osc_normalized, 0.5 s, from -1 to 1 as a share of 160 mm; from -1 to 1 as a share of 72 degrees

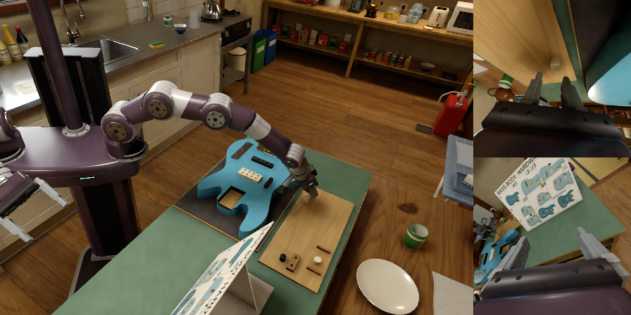R 378 43 1089, 48 72 -49, 64 -68 -37, 94. L 163 818 912, -14 49 -86, -96 -29 -1, 38. Base. Camera 921 383 1684, -77 16 -61, 15 99 6

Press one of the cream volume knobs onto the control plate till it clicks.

[0.000, 0.000, 0.000, 0.000, 0.000, 0.000, -1.00, -0.013, -0.007, -0.159, 0.000, 0.000, 0.000, 0.19, 0.000, 0.000, 0.000]
